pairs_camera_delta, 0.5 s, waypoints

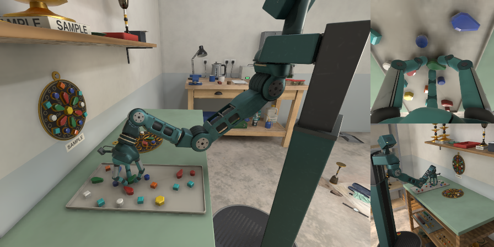R -215 214 651, 0 92 40, 58 -33 74, 27, tips 0 -21 152, 19 11 152, -19 11 153. Base. Camera 478, 0 -92 -40

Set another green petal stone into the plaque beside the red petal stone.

position x=+0 y=-4 z=-2 grip=-19 thumb thumb_x=+0 thumb_y=+6 thumb_z=-3 index index_x=-8 index_y=-5 index_z=-3 middle middle_x=+7 middle_y=-4 middle_z=-3 | base forward=+0 left=+0 turn_left=+0.0
